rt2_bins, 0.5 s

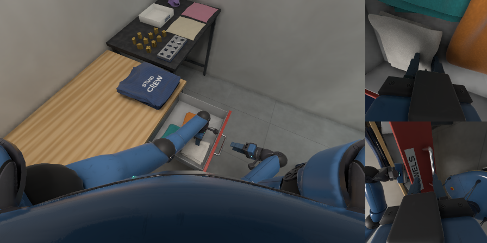R 342 -304 755, 46 70 -55, -26 -49 -83, 34. L 400 -106 682, -28 3 -96, 86 -45 -26, 34. Base. Head 0 63. Camera 94 0 1567, 46 0 -89, 0 -100 0

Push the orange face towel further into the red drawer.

0 128 128 128 128 128 128 163 128 129 133 128 128 128 140 128 128 128 128 128
